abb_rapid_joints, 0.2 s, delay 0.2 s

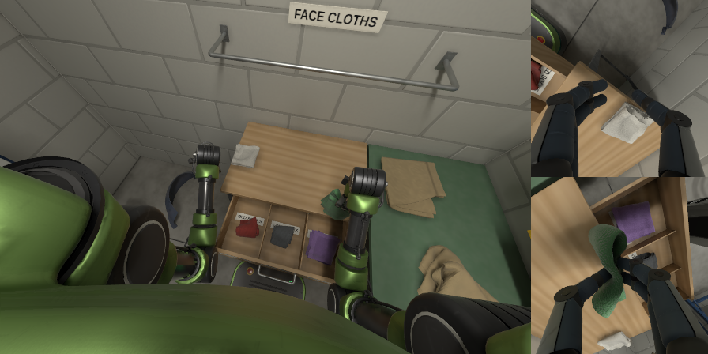R joints -6 -2 131 -14 -99 -159, 431 -200 967, -13 5 -99, -93 35 14, 5, tips 0 -17 145, 12 5 148, -12 5 147. L joints 13 -2 116 -20 -68 -156, 509 364 908, 13 10 -99, 78 60 17, 34, tips 0 26 146, 12 -25 147, -12 -25 147. Torso joints 648. Base. Head 14 60. Camera 97 16 1637, 48 12 -87, 24 -97 0
T_ROB_R: MoveAbsJ [-6.1,-2.2,130.8,-13.7,-99.1,-159.1], vmax, fine, tool0;
T_ROB_R: g_MoveTo 4.9;
T_ROB_R: Set_thumb [0.0,-16.7,144.7];
T_ROB_R: Set_index [11.5,5.1,147.8];
T_ROB_R: Set_middle [-11.5,5.5,147.1];
T_ROB_L: MoveAbsJ [12.9,-2.4,116.0,-20.0,-67.8,-155.5], vmax, fine, tool0;
T_ROB_L: g_MoveTo 34.1;
T_ROB_L: Set_thumb [0.0,26.3,145.8];
T_ROB_L: Set_index [11.5,-24.9,146.9];
T_ROB_L: Set_middle [-11.5,-25.0,146.6];
Set_torso [648.4];
Set_base [0.0,0.0,0.0];
Set_head [13.9,60.0];

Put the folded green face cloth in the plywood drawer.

T_ROB_R: MoveAbsJ [-5.6,-10.5,133.0,-14.0,-90.6,-158.8], vmax, fine, tool0;
T_ROB_R: g_MoveTo 0.0;
T_ROB_R: Set_thumb [0.0,3.6,135.9];
T_ROB_R: Set_index [11.5,-12.9,138.7];
T_ROB_R: Set_middle [-11.5,-10.5,138.5];
T_ROB_L: Set_thumb [0.0,26.2,145.8];
T_ROB_L: Set_index [11.5,-25.0,147.1];
T_ROB_L: Set_middle [-11.5,-24.7,146.5];
